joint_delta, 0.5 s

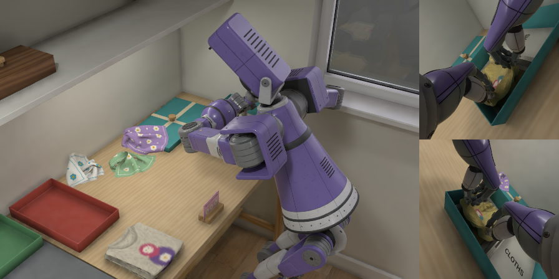R joints 3 64 18 119 71 -63 -10, 393 -357 88, -8 -4 -100, 88 46 -9, 0, tips 15 53 121, 21 63 125, 4 53 123, -12 55 121. L joints 94 -15 -91 83 37 -83 74, 401 -254 88, -8 4 -100, -90 42 9, 0, tips 17 -44 124, 23 -57 125, 5 -54 126, -13 -50 122. Torso joints 424. Base. Camera -514 1322 1281, 45 -70 -55, -85 -53 0

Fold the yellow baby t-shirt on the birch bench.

R536516437480488500512500t503522487i499481493m500497498r500500500 L485491500460518514476500t502470484i497517492m500511494r500499499
